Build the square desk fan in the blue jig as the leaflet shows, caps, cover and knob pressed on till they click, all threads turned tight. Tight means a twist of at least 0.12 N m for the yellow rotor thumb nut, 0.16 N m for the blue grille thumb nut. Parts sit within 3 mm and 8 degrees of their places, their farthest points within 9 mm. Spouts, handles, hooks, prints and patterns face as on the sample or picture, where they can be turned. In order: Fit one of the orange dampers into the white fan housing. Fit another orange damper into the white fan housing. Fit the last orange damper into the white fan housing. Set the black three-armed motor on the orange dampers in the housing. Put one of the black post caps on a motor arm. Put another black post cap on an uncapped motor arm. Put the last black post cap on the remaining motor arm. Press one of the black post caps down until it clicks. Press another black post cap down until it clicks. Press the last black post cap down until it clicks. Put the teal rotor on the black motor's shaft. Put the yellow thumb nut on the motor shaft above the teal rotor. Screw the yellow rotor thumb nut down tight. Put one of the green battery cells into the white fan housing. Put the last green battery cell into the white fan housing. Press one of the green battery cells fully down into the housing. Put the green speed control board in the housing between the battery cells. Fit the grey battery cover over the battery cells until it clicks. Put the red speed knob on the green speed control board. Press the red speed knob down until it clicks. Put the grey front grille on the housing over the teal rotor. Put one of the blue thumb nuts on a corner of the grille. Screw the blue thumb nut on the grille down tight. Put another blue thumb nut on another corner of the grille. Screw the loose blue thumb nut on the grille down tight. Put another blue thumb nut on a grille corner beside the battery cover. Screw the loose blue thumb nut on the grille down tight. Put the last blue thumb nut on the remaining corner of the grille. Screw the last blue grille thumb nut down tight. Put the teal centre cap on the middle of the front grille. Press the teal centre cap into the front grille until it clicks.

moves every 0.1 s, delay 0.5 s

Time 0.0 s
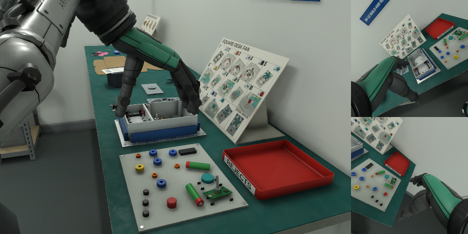C525 R492548357500600500595500532096t515488623i521606624m504606625r487607622l472604602e469528268 L438538447500600500405500469096t515512623i521394624m504394625r488393622l472396602e352538471

hold
B501503500
B503510500
L500500501 B506521500
B509532500
B513542500
B515550499
B517557499
B518563499
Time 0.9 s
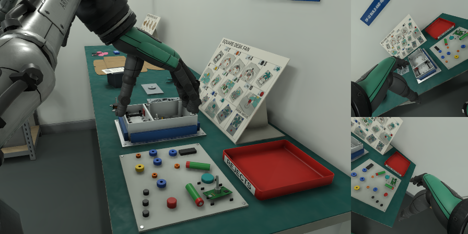C525 R492548359500600501595500532096t515488623i521606624m504606625r487607622l472604602e469528269 L438537448500600501405500469096t515512623i521394624m504394625r488393622l472396602e352538472

B520567500
B520569499
B520568499
B520567499
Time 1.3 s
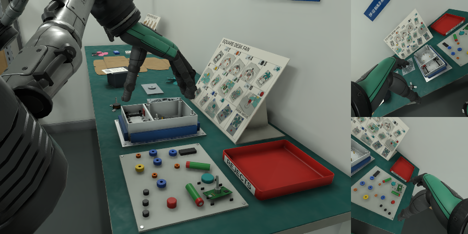C525 R491548381500600500595500532096t515488623i521606624m504606625r487607622l472604602e468528292 L437538470500600500405500469096t515512623i521394624m504394625r488393622l472396602e351538495

B519564500
B518559500
B515551500
B513543500
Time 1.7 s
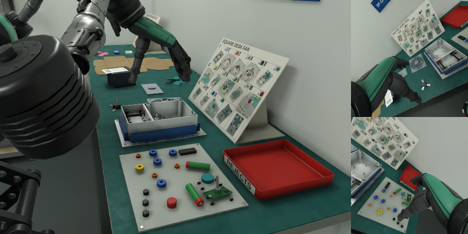C525 R490548407500600500595500532096t515488623i521606624m504606625r487607622l472604602e467528313 L436538496500600500405500469096t515512623i521394624m504394625r488393622l472396602e350538516

B510534499
B507525499
B504514500
hold
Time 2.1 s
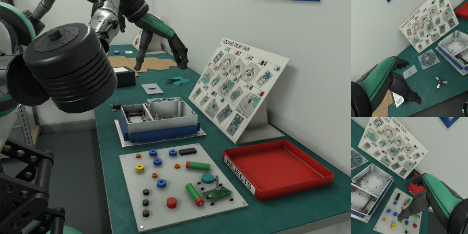C525 R489548433500600500595500532096t515488623i521606624m504606625r487607622l472604602e466528341 L436538523500600500405500469096t515512623i521394624m504394625r488393622l472396602e350538544

hold
hold
hold
hold
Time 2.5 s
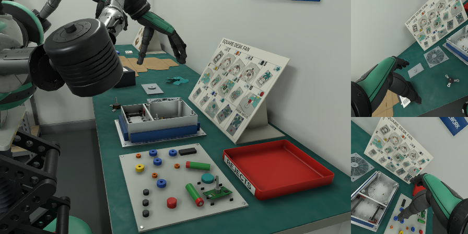C525 R489548447500600500595500532096t515488623i521606624m504606625r487607622l472604602e466528356 L436538536500600500405500469096t515512623i521394624m504394625r488393622l472396602e350538559

hold
hold
hold
R500501499 L500500499
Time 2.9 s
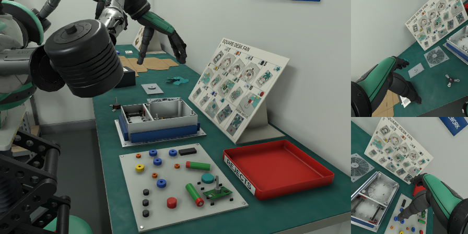C525 R489548446500600500595500532096t515488623i521606624m504606625r487607622l472604602e466528357 L436537536500600500405500469096t515512623i521394624m504394625r488393622l472396602e349538560

R500507500e506524508 L501507500e503508501
R501516501500500501500e512549516 L501515501500500501500e507519502
R502523501e515564522 L502522501e510529503
R502519500e512558523 L501518501e510529503
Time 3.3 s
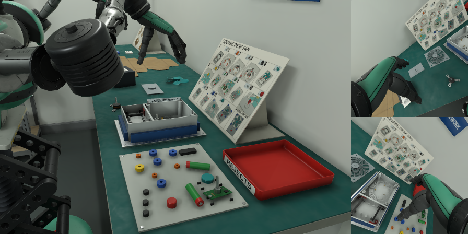C525 R489548447500600500595500532096t515488623i521606624m504606625r487607622l472604602e466528357 L435538536500600500405500469096t515512623i521394624m504394625r488393622l472396602e349538561

R499510499e508546523 L498511500500500499500e507521502
R497500499500500499500e504527517 L496500499e502508500
Re501511509
R498499499
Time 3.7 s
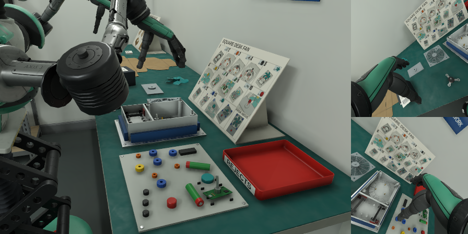C525 R489554447499600501595501532096t515488623i521606624m504606625r487607622l472604602e469544362 L436543536499600500405499469096t515512623i521394624m504394625r488393622l472396602e352545561

hold
hold
Rm500499500
Ri498500500m500488501r500494501l500499501
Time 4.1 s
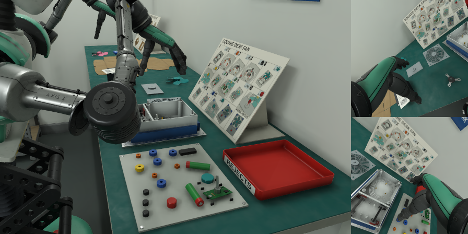C525 R489556447500600501595500532096t515488623i521606624m504606625r487607622l472604602e472557369 L435545536500600500405500469096t515512623i521394624m504394625r488393622l472396602e354550562

Ri496500500m500457488r500467498l501482507
Ri495500500m501442464r502439474l505451500
Rm502457455r502445453l507438474
Ri498500500m502481466r504470452l505457454
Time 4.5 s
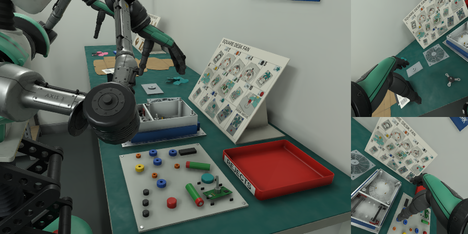C525 R489556447500600501595500532096t515488623i521606624m504606625r487607622l472604602e471557369 L436545536500600500405500469096t515512623i521394624m504394625r488393622l472396602e354550562

Rr502495472l503485460
Rm501498493r500499489
Rm500500495r500500495l501500495
R500502498t500505501i500495501l501500497 L502502499499500500500
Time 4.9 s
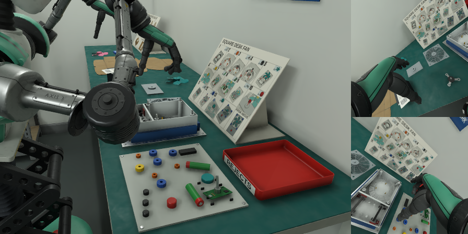C525 R489556447500600500595500532073t515488623i516604624m505548593r489546597l475554601e471557369 L435545536500600500405500469096t515512623i521394624m504394625r488393622l472396602e354550562

R500505494500498500500t500510501i500490501e497497486 L505506498498501500500
R500512486500496500500t500512501i500488501l500501499e492494470 L511512495496501499500
R499520477500493500500t500511499i500487495e485495455 L519520492493502498500
R499529468500491500500t500511494i500487488e476504445 L527528488490503497500
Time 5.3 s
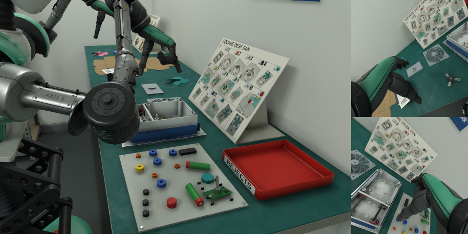C525 R489556447500600500595500532072t515488623i515605624m506544576r490540568l478539562e471557369 L435545536500600500405500469096t515512623i521394624m504394625r488393622l472396602e354550562

R499536460500488500500t500512486i501487483 L533536486488504497500
R499540456500487500500t501511484i501490488 L535537485487504496500
R499542454500486500500t501509488i501490494 L532534486488504496500
R498542453500486500500t501511494i501490499 L525527489490503497500
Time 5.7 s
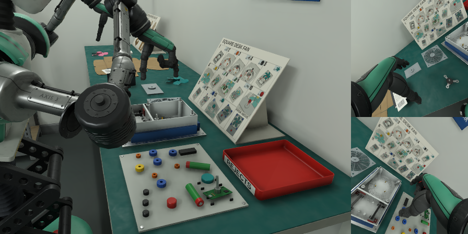C525 R489561442500600500593500537052t515501624i516591624m506544574r490540566l479539560e468556358 L440550534501600494404500471096t515512623i521394624m504394625r488393622l472396602e355553562

R498542453500486500500t500510498i500495500 L517519492494502498500
R497542454500486500500t500504500i500495500 L510511496496501498500
R497542455500486500500 L505504498
R498538458500487500500t500499500
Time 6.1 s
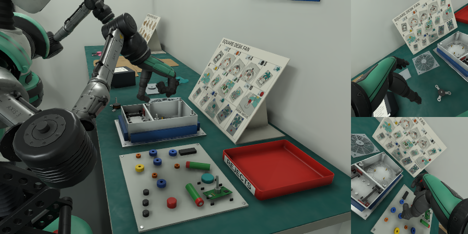C525 R489577425500600500585500553029t517515608i517575608m506544574r490540566l478539560e451558333 L453565528505597477403499477096t515512623i521394624m504394625r488393622l472396602e360563560

R499531464500490500500t500503500
R499523472500492500500
R499515482500495500500t500500499
R500508491500497500500t501504498i501495498m500500499r500500498l500500498
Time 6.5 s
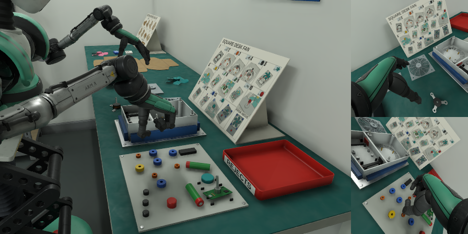C525 R488592408500600500574500567017t517524607i517568608m506544574r490540566l478539560e432547318 L458570525506595471402500479096t515512623i521394624m504394625r488393622l472396602e362567559

R500503497t501500500i500499500m500499500r500500499l501500500
Rt501505499i501495498m500500499r500500499l501500499
Rt500500501i499503501m500500501r500500501l500500501
hold
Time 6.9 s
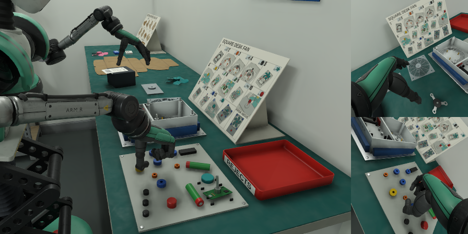C525 R487604395500600500565500576015t517525607i517567608m506544574r490540566l478539560e419533315 L458570525506595471402500479096t515512623i521394624m504394625r488393622l472396602e362568559

hold
Ri500501500
hold
hold
hold
